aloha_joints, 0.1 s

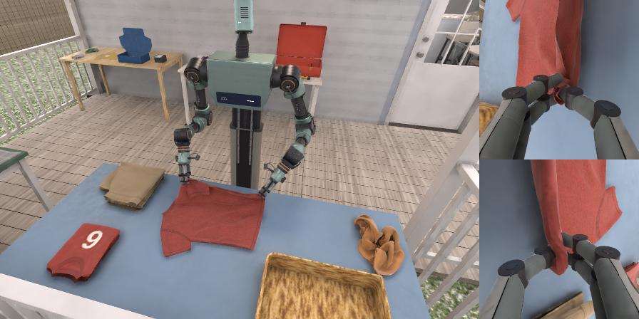R joints -21 2 126 14 -73 -3, 423 -195 900, 53 21 -82, 84 0 55, 0, tips 0 -6 146, 12 6 147, -12 5 147. L joints -20 22 119 48 -63 -3, 421 192 900, 47 -50 -72, -84 0 -55, 0, tips 0 4 144, 12 -3 147, -12 -1 146. Torso joints 797. Base. Camera 1315 284 1761, -78 -18 -59, -23 97 1
[-0.349, 0.383, 2.084, 0.835, -1.093, -0.057, 0.00, 0.000, 0.004, 0.144, 0.012, -0.003, 0.147, -0.012, -0.001, 0.146, -0.358, 0.038, 2.203, 0.242, -1.268, -0.046, 0.00, 0.000, -0.006, 0.146, 0.012, 0.006, 0.147, -0.012, 0.005, 0.147, 0.797, 0.000, 0.000, 0.000]

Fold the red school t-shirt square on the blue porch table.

[-0.383, 0.368, 2.068, 0.827, -1.121, -0.056, 0.00, 0.000, -0.027, 0.122, 0.012, 0.023, 0.131, -0.012, 0.024, 0.131, -0.393, 0.040, 2.186, 0.243, -1.286, -0.042, 0.00, 0.000, 0.028, 0.122, 0.012, -0.021, 0.131, -0.012, -0.024, 0.130, 0.797, 0.000, 0.000, 0.000]
